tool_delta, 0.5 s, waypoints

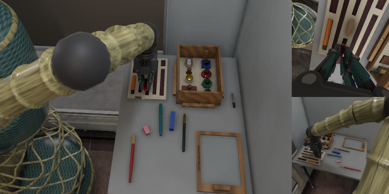R -13 1010 870, -1 100 0, 100 1 -6, 12. Camera 1074, -1 78 62, 100 1 0

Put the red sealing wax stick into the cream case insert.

R509506520499500501497
